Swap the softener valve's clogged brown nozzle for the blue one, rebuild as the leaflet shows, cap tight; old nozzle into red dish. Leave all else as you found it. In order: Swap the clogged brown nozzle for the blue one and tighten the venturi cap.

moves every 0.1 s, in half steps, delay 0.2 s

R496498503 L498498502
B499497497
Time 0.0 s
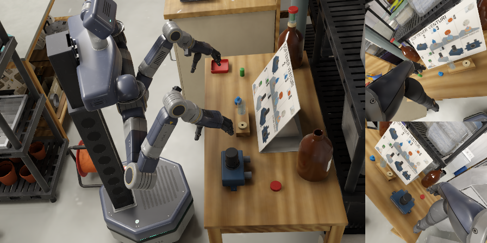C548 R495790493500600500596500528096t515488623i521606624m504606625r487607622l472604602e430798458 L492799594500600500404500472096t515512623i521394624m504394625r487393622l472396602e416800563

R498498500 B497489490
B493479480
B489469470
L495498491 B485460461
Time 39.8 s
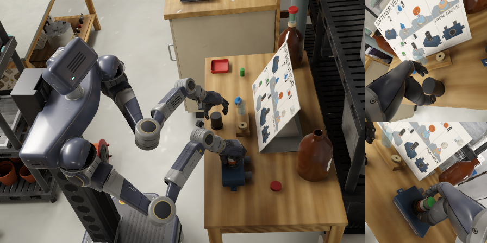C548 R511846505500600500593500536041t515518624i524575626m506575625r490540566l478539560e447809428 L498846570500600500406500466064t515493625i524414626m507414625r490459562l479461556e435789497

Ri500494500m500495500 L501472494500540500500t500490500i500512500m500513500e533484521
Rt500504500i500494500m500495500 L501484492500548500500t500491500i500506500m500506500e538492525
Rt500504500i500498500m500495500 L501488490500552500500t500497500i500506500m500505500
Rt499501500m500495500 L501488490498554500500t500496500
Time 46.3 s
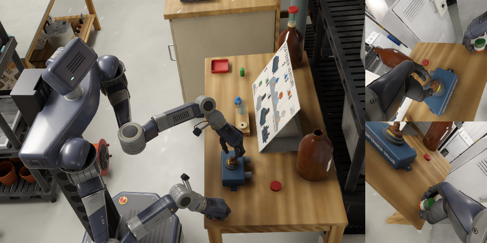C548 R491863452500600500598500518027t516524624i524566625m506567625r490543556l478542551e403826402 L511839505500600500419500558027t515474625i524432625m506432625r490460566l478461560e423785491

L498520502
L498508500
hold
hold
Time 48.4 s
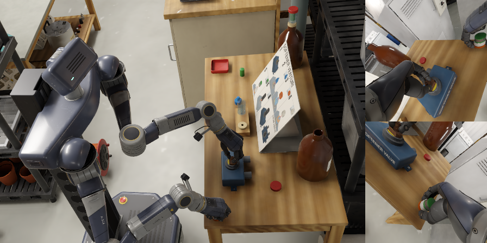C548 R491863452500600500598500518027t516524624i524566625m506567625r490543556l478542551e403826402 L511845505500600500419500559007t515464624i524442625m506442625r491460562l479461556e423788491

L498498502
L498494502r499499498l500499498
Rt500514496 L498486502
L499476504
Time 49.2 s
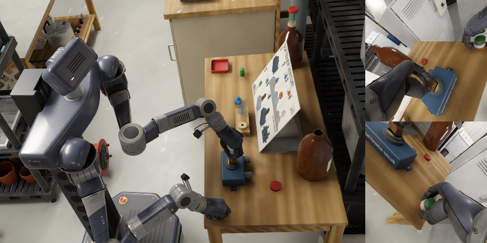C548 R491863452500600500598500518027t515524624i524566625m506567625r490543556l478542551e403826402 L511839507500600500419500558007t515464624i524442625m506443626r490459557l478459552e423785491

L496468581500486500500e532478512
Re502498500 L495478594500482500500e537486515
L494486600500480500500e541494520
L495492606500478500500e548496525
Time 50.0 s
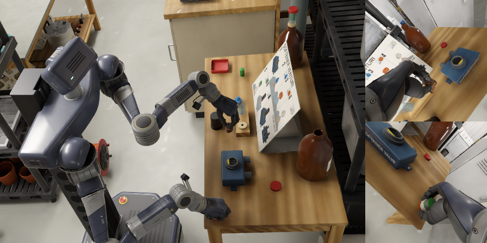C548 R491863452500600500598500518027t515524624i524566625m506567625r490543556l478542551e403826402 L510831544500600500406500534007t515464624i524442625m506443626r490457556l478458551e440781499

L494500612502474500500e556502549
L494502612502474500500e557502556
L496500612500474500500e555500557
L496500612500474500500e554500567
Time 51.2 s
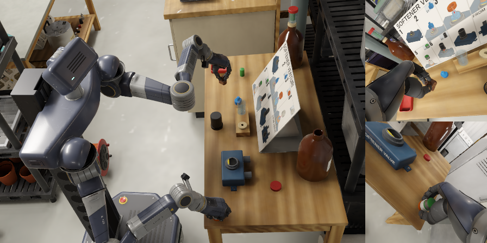C548 R492863452500600500598500518027t516524624i523566626m506567625r490543556l478542551e403825402 L508831614500600500402500478007t515464624i524442625m506443626r490457556l478458551e469781537

L495526604502474500500t500486495e509516575
L495530604502474500500e504514572
L495530602502472498500m499508496e500516573
L496534598502472498500e497520573
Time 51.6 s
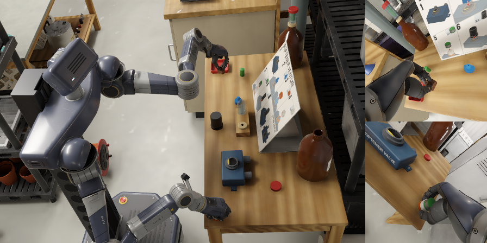C548 R492863452500600500598500518027t516524624i523566626m506567625r490543556l478542551e403826401 L508837637500600500409499459006t515464624i524442625m506443626r490457556l478458551e473784555

L497534593502474500500
L497536579502476500500
L497534563502478500500
L498526541502484500500
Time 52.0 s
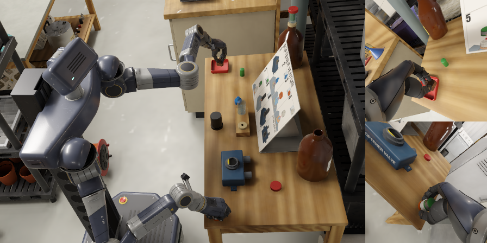C548 R491863452500600500598500518027t516524624i523566626m506567625r490543556l478542551e403826401 L507844659500600500419500442006t515463624i524442625m506443625r490457556l478458551e472788571

L499516522502490498500
L499508508
hold
L498498498
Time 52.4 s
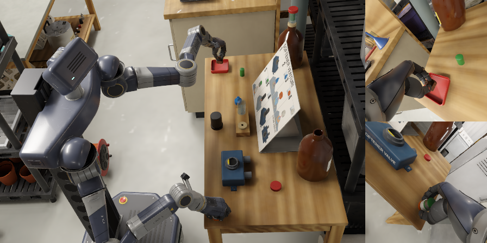C548 R491863453500600499598500518027t516524624i523566626m506567625r490543556l478542551e403826401 L507850670500600500427500432006t515463624i524442625m506443625r490457556l478458551e470792579

hold
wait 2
L497496496
Li498507497
hold
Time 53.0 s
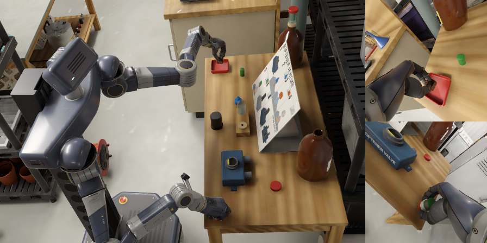C548 R491863453500600499598500518027t516524624i523566626m506567625r490543556l478542551e403826401 L507851670500600500427501432006t515463624i524442625m506443625r490457556l478458551e470792579

L498498498
Lt501490497i499505498m500505498
hold
L498504498
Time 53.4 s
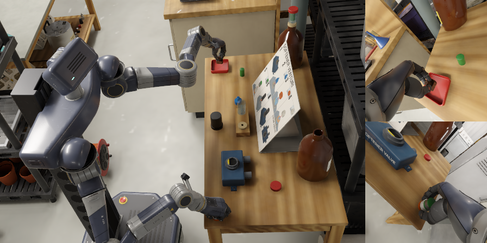C548 R491863453500600499598500518027t516524624i523566626m506567625r490543556l478542551e403826401 L507850670500600500427501432006t514464624i524443625m506443625r490457556l478458551e470792579

L498514498
L498524498
L498534500e497508505
L498532500e497508505
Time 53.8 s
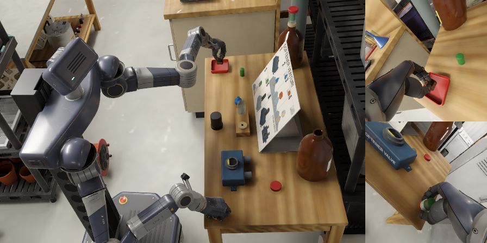C548 R491863452500600500598500518027t516524624i523566626m506567625r490543556l478542551e403826401 L507852669501600500427501432007t515464624i524442625m506443625r490457556l478458551e470793579

L498520500
L498512498t500495499i499503499m500503499
Lt500499500i500501500m500501500
Lt500501500i500499500m500499500
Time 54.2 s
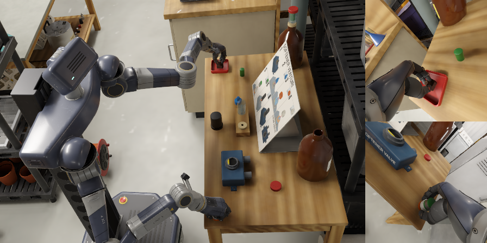C548 R491863453500600499598500518027t516524624i523566626m506567625r490543556l478542551e403826402 L507859670500600500427500432007t515464624i524442625m506443625r490457556l478458551e469795580

Lt500502500i500497500m500497500
Lt500503500i500496500m500496500
Lt500506500i500493500m500493500r500501502l500501501
Li500495500r500502504l501502503
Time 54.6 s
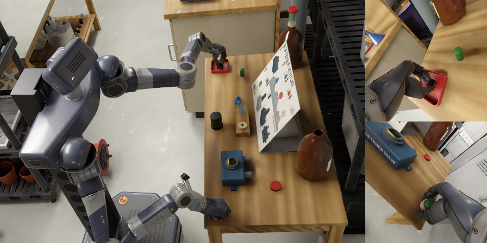C548 R491863453500600500598500518027t516524624i523566626m506567625r490543556l478542551e403826402 L507859669500600500427501432012t514467625i524439625m506440626r490457556l478458551e469795580

Lr500503505l501502506
Lr500501506l500501504
Lm501500500l500500502
Lr500499503l500500502
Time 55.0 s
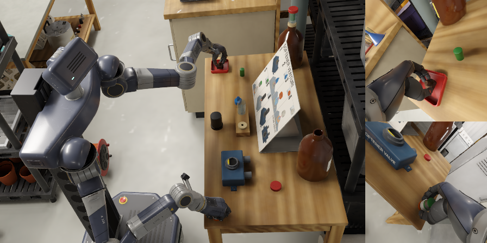C548 R491863452500600499598500518027t516524624i523566626m506567625r490543556l478542551e403826401 L507859669500600500427501432022t514472625i524435625m506434626r490460561l478460556e469795579

Lr500500502
Lr500500502
Rt500514497i499492498 Ll500500501
Lr500501501
L500494498t501502500i500498501m500498500l501500501
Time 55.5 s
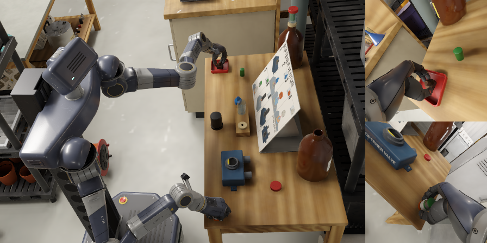C548 R491863453500600499598500518027t516524624i524566626m506567625r490543556l478542551e403826401 L507859669500600500427501432023t514472625i524435625m507434626r490459565l478460558e469795579

L498484498
L499468496500498500500i500498500
L500452488l500501501
L504440475500496500500
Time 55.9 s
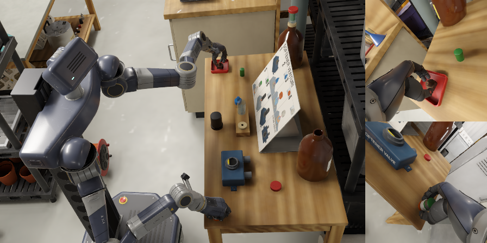C548 R492863453500600499598500518027t515524624i524566626m506567625r490543556l478542551e403826401 L507857669500600500427501432026t515473625i524433626m507433626r490460566l479460559e470795579

L510436456500492500500
L517444437498488500500e512476432
R498500498502500500500 L519456422498484500500e508482418
L522468416500480500500e503490409
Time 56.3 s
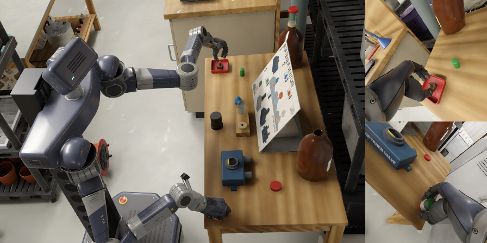C548 R491863453500600499598500518027t515524624i524566626m506567625r490543556l478542551e403826401 L509845662501600500430501428027t515474625i524432625m507432626r490460566l479461560e472791572

L523482410500476500500e497500408
L525492405500472502500
L525496405500470502500
L525500405500470500500
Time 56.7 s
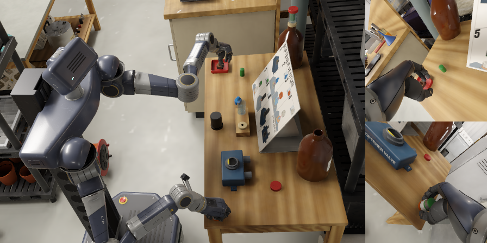C548 R491863452500600500598500518027t515524624i524566626m506567625r490543556l478542551e403826402 L514839643501600500443500418027t515474625i524432625m507432626r490460566l479461560e472788553

L525500407498470500500e474518431
L523506410498472500500e473518441
Rt502514496 L522516416500472500500e475524455
L520528426500474500500
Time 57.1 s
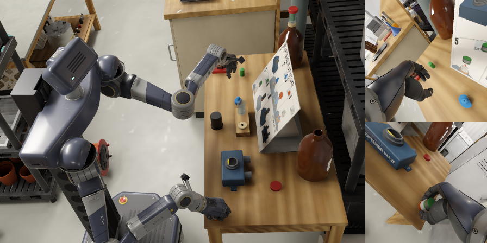C548 R491863452500600500598500518027t515524624i524566626m506567625r490543556l478542551e403826402 L520839620500600500465500406027t515474625i524432625m507432626r490460566l479461560e466794532

L518534441498478500500
L511534454498482500500
L508524471500488500500
L504514483500494500500
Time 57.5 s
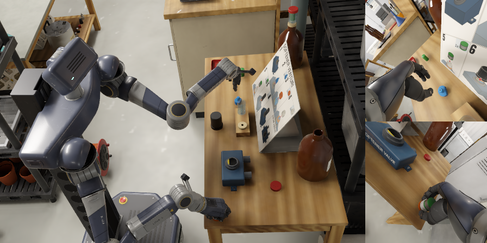C548 R491863452500600500598500518027t515524624i524566626m506567625r490543556l478542551e403826402 L524845607500600500480500402027t515474625i524432625m507432626r490460566l479461560e462798527

hold
hold
hold
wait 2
L498500502
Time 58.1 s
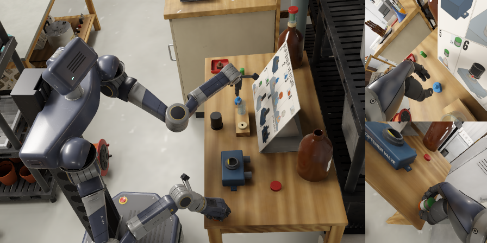C548 R491863452500600500598500518027t515524624i524566626m506567625r490543556l478542551e403826402 L525848604500600500484500401027t515474625i524432625m507432626r490460566l479461560e461801526

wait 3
L498510500
L500520500
L500528500
L500534502e499510506
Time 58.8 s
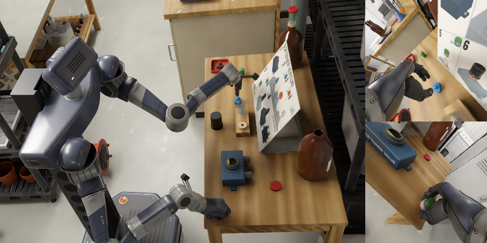C548 R491863452500600500598500518027t515524624i524566626m506567625r490543556l478542551e403826402 L525849604500600500484500401027t515474625i524432625m507432626r490460566l479461560e461802526

L498534502
L498528500
L498524500
L498516500
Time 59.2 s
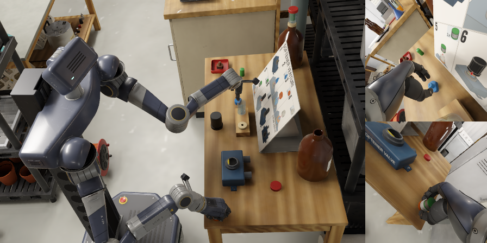C548 R491863452500600500598500518027t515524624i524566626m506567625r490543556l478542551e403826402 L525856604500600500484500401027t515474625i524432625m507432626r490460566l479461560e460804527

L498508500
hold
hold
Lt500495500i500504500m500505500
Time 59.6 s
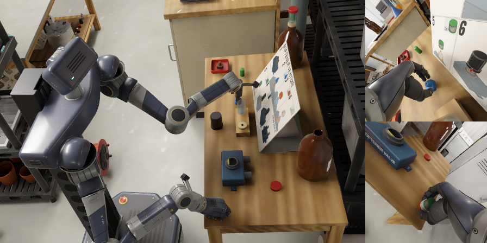C548 R491863452500600500598500518027t515524624i524566626m506567625r490543556l478542551e403826402 L525860604500600500484500401027t515474625i524432625m507432626r490460566l479461560e459806528

Lt500494500i500505500m500506500
Lt500494500i500505500m500506500
Lt500495500i500505500m500506500
Lt500495500i500505500m500506500
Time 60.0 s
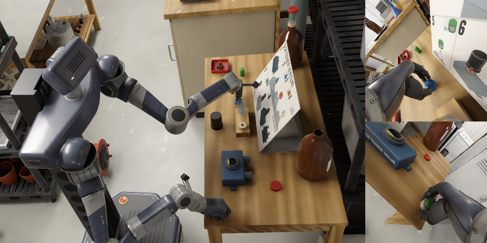C548 R491863452500600500598500518027t515524624i524566626m506567625r490543556l478542551e403826402 L525860604500600500484500401018t515469625i524436625m507437626r490460566l479461560e459806528

Lt500495500i500505500m500506500
Lt499500499i500505500m500501499
Li500505500
Lt500494498i499501499m499504498
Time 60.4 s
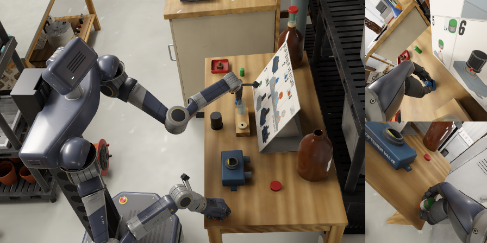C548 R491863452500600500598500518027t515524624i524566626m506567625r490543556l478542551e403826402 L525860604500600500484500401009t516466625i524442626m507442627r490460566l479461560e459806528

Lt501488497i499502499m499507498r500499499l500499499
Lt502485496i499503498m499508497r500500497l501500497
Li499505498m500507497l501499497
Lt500488497r500500497
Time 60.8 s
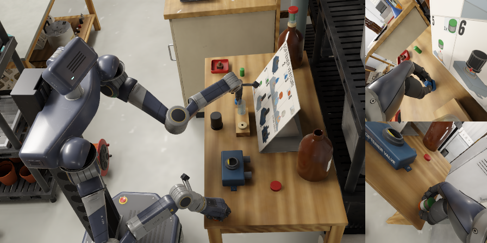C548 R491863452500600500598500518027t515524624i524566626m506567625r490543556l478542551e403826402 L525860604500600500484500401007t515465624i524443626m506443626r490460565l478461559e459806528

Lt500489497m500507497r500500497l501500498
Lr500500497l500500498
L498496500
L498488500r500500497l500500498
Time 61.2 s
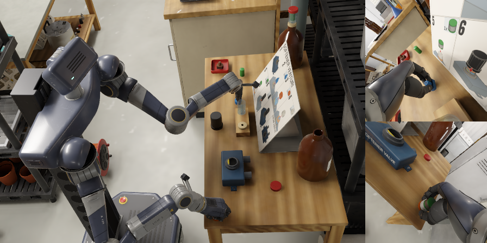C548 R491863452500600500598500518027t515524624i524566626m506567625r490543556l478542551e403826402 L525860604500600500484500401007t516464625i524443625m506443626r491460561l479460555e459806528

L498476500
L496458499498506500500r500499498l500499498
L491440495498514500500e503468481
L482426490500530498500e495460464
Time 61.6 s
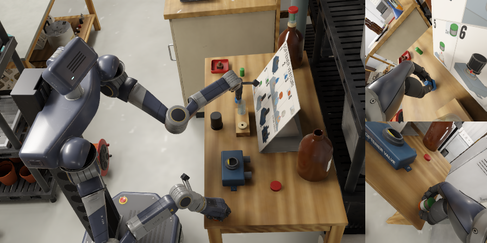C548 R491863452500600500598500518027t515524624i524566626m506567625r490543556l478542551e403826402 L525857604500600500483500401007t516464625i524443625m506443626r491460558l479460553e460805527

L473422482500544500500t499489496r499499499l500499498e487454455
L465426467500558500500
L461436453500568500500t499486496i499506498m499508497r499499499
L459452437502572500500t500485495r500499499
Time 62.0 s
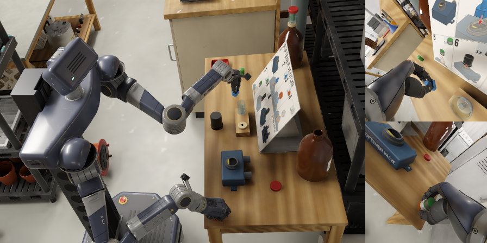C548 R491863452500600500598500518027t515524624i524566626m506567625r490543556l478542551e403826401 L521841601500600500458500409007t516464625i524443625m506443626r490459557l478459551e458797520

L458468421502574502500i498507498m500509496e463462453
L465480410500574502500t500485495r500499499
L472488405500574500500
L484496401500574500500
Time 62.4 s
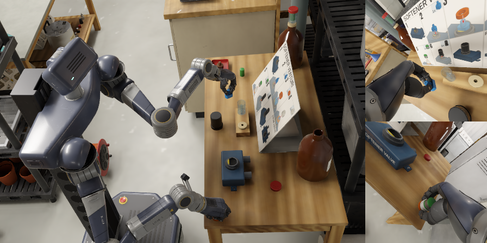C548 R491863452500600500598500518027t516524624i524566626m506567625r490543556l478542551e403826402 L512831586500600500418501443006t516464624i524443625m506443626r490458556l478458551e451788508

L491502398500574502500e475490479
L495504398500574502500e479488483
L497504397498572502500
L499504397498572502500
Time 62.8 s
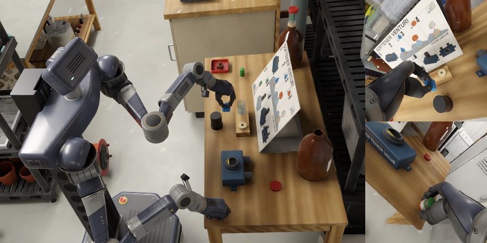C548 R491863452500600500598500518027t516524624i524566626m506567625r490543556l478542551e403826402 L509831563501600501400501495006t516464625i524443625m507443626r490457556l478458551e443785501

L499506397500574500500e491500495
L501512397500574500500e496500499
L503514398498572502500e500502500
L504516400498572502500e505506503
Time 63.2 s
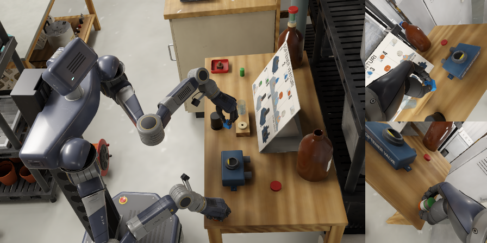C548 R491863452500600500598500518027t516524624i524566626m506567625r490543556l478542551e403826402 L509832538501600501416500554006t516464625i524443625m507443626r490457556l478458551e439785498

L504516402498570500500e505506503
L503518411498562500500
R498498502 L501520423500552500500
L500522441500534500500
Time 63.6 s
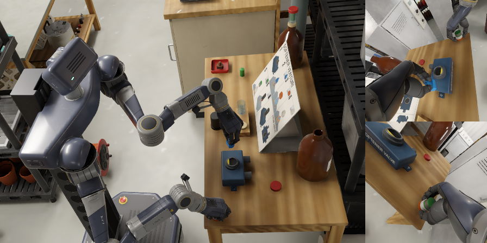C548 R491863452500600500598500518027t516524624i524566626m506567625r490543556l478542551e403826402 L510835518500600500449500586006t516464625i524443625m507443626r490457556l478458551e439785499

L500520460498520500500
L499514476498510500500t499487496i499506498
L499508490t499490497i499505498m499507497
L497504496
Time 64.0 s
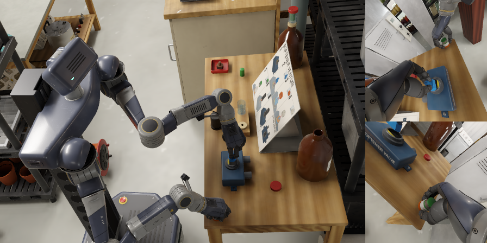C548 R491863452500600500598500518027t516524624i524566626m506567625r490543556l478542551e403826402 L511840506500600500471500596006t516464625i524443625m507443626r490457556l478458551e439788499

hold
hold
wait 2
L499500504499508496500e507494503
L497502505497516492500
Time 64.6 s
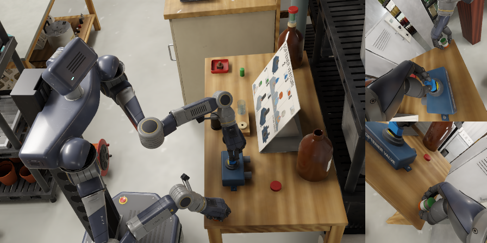C548 R491863452500600500598500518027t516524624i524566626m506567625r490543556l478542551e403826402 L511841505500600500471500596007t515464625i524443625m506443626r490457556l478458551e439789499

L497504505497516492500
L497508505497512496500
Rt501513497i499492498 L499510504500508498500
L498512502
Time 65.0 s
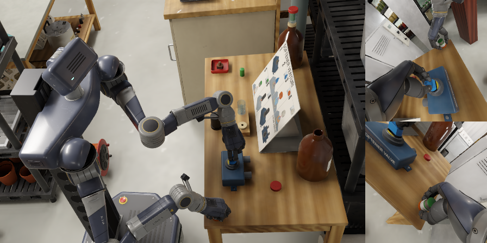C548 R491863452500600500598500518027t516524624i524566626m506567625r490543556l478542551e403826402 L510842505504600498479502598007t515464625i524443625m506443626r490457556l478458551e439789499

L498512502
L498510502
L498504502
hold
